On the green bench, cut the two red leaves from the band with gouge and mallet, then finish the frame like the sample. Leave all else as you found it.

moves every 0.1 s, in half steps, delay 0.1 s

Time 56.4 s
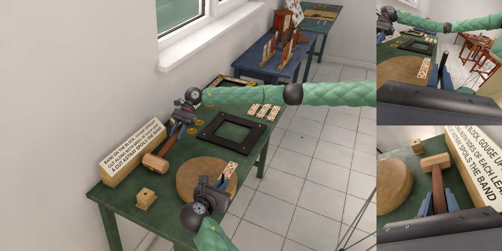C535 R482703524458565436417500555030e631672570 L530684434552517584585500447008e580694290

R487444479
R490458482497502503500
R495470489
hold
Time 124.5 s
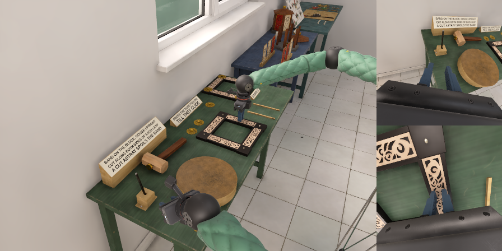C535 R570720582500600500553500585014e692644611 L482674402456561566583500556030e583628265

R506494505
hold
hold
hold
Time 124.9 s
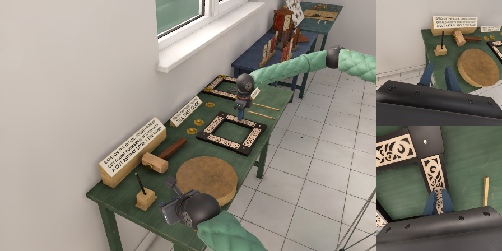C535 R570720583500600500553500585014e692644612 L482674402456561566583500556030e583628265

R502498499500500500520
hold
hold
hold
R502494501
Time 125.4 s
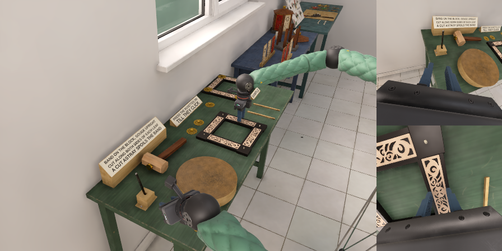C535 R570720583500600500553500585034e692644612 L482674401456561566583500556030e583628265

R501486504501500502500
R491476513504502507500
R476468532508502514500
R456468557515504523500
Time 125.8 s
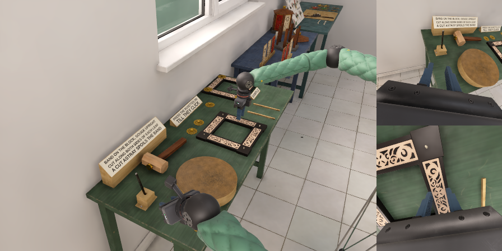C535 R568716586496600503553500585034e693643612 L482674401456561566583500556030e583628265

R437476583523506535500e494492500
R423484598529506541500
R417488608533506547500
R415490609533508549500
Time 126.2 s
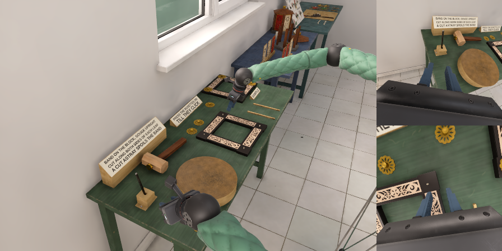C535 R553713605470593522557499582034e693642612 L482674401456561566583500556030e583628265

R417492608533508549500
R424492596530506543500e474530489
R435500584525504536500e471528488
R452504562519504528500
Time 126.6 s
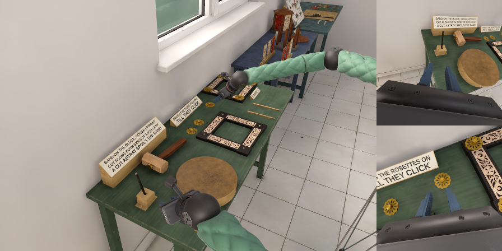C535 R537712625447574541561500579034e691647611 L482674402456561566583500556030e583628265

R469514543511502517500
R484514524507502508500
R492510515504500505500
R498506507
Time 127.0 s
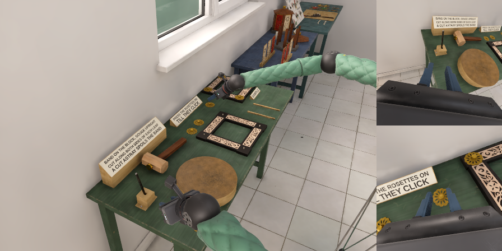C535 R532715631442567546562500579034e688651610 L482674402456561566583500556030e583627265

hold
hold
R502498499
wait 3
R502502501
R501510502
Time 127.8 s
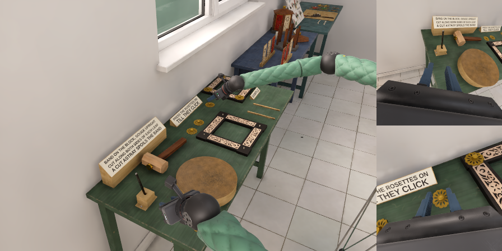C535 R532715631442567546562500579034e688651609 L482674402456561566583500556030e583627265

R500520500
R498526501
R501526502
R502522501
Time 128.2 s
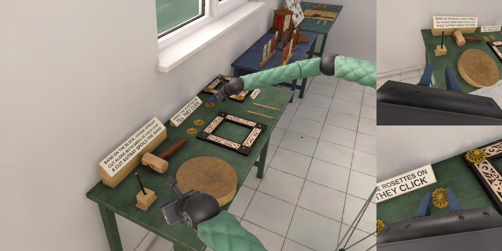C535 R531720632442567546562500579034e687654609 L482674401456561566583500556030e583627265

R502514501
R502506499
hold
hold
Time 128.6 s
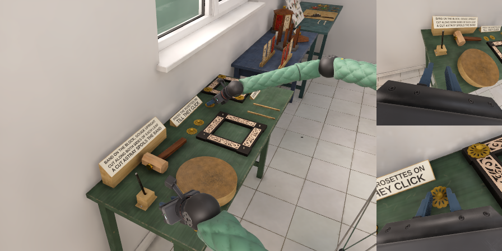C535 R531723632442567546562500579034e687655608 L482674402456561566583500556030e583627265

hold
R502498501500502500466
Re486498496
hold
hold
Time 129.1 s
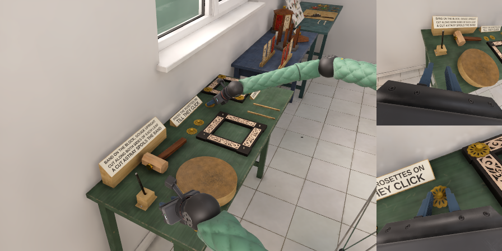C535 R531723632442567546562500578015e686654608 L482674402456561566583500556030e583628265

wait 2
R502494499
R502488499
R505476494
R509464489500498500500
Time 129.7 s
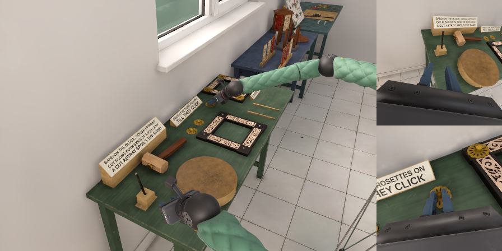C535 R531722631442567546562500578014e687654609 L482674402456561566583500556030e583628265

R517454472
R525450451500496500500
R535460429500494500500e521486508
R543474412500492500500e523490508
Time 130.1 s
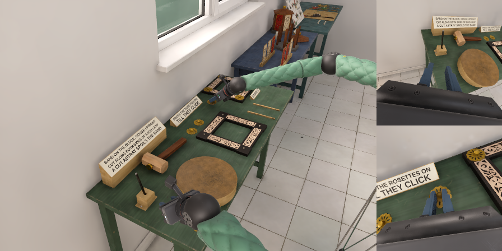C535 R535713624441567545561500579014e692650611 L482674401456561566583500556030e583628265

R545490405500492500500e520502504
R545504405500494500500e517512501
R539514420498494501500e510516499
R532518438e503518497
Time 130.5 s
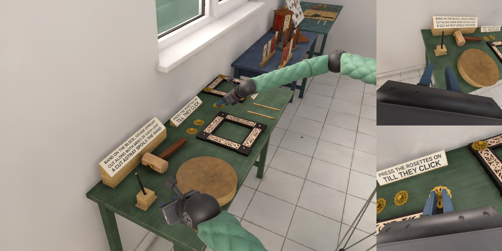C535 R543712604439567542557500582014e698651612 L482674401456561566583500556030e583628265

R520516463e497514497
R509512483
R505506494
hold
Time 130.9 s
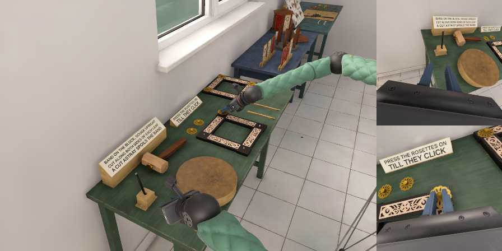C535 R547715598438567541556500583014e699652612 L482674402456561566583500556030e583628265

hold
R502498499
hold
hold
hold
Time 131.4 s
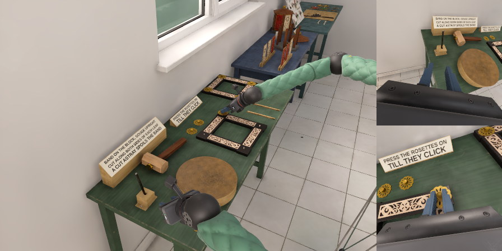C535 R547716597438567541556500583014e699653612 L482674401456561566583500556030e583628265

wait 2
R502500501
R502504501
R502508499
R502508499
hold
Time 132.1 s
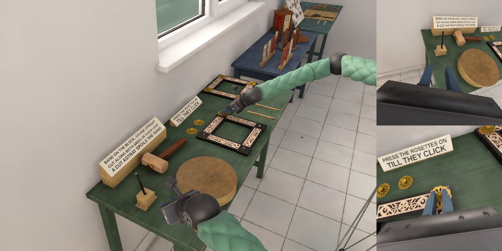C535 R546717597438567541556500583014e699653611 L482674401456561566583500556030e583628265

hold
R502500501
hold
hold
hold
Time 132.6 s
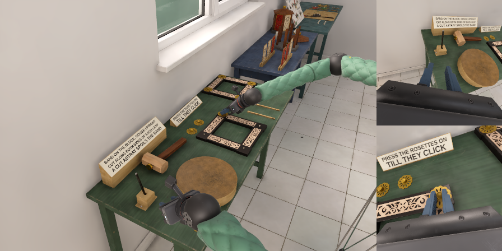C535 R546718597438567541556500583014e699654611 L482674401456561566583500556030e583628265

R502502501
R502508501
R502512501
R501512502
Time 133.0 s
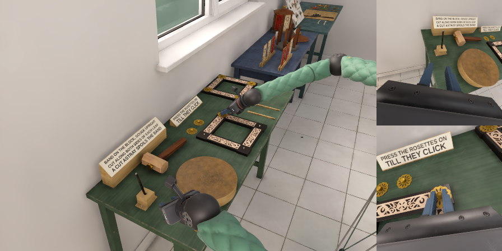C535 R546719597438567541556500583014e699654611 L482674401456561566583500556030e583628265

R501512502
hold
hold
R501504504
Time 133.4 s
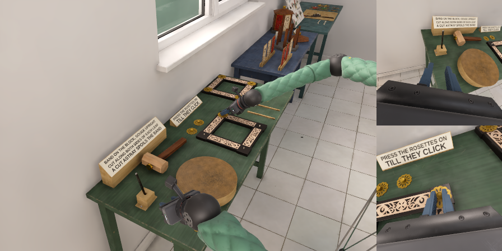C535 R547719597438566542556500583014e699655611 L482674401456561566583500556030e583628266

R502496501
hold
hold
hold
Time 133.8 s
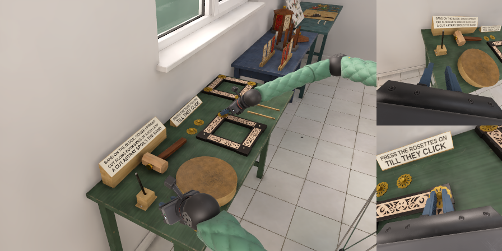C535 R546719597438567541556500583014e699655611 L482674402456561566583500556030e583628266

hold
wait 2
R502496501500500500519
hold
hold
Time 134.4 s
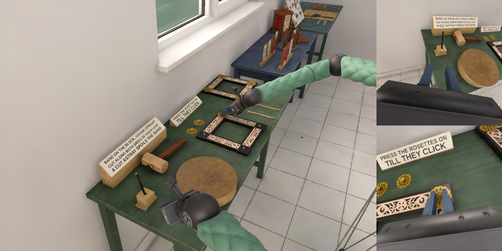C535 R546719597438567541556500583027e699655611 L482674402456561566583500556030e583628265

hold
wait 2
R502494499
R502486499
R491474492500498500500
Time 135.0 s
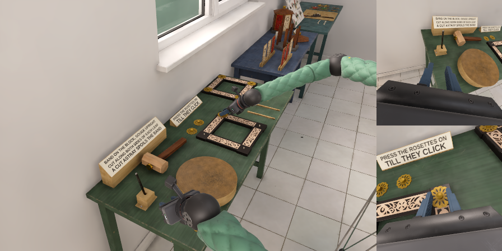C535 R546718597438567541556500583033e699654611 L482674402456561566583500556030e583628265

R475464480500494500500e465486496
R451462460501492502500e443488490
R429468444501490502500e419498480
R412482428500486500500e404506472
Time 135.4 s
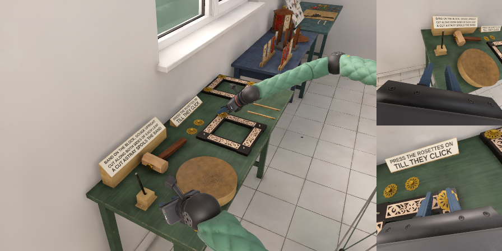C535 R539712592436567539552500585033e690652610 L482674401456561566583500556030e583628265

R405488426500484500500e398508466
R404494424500484500500e394506460
R406498423500484500500e395508456
R415500431500486500500e405510455
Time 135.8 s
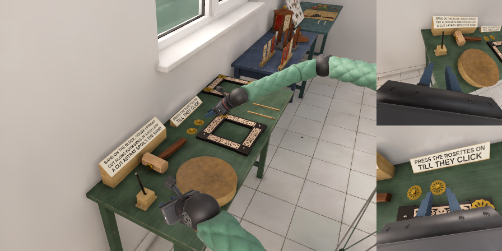C535 R517711575433567531542500591033e671652603 L482674402456561566583500556030e583628265

R428504440498488501500e419514457
R448508459e442516465
R469514472501496502500e454514472
R483514486e469510480
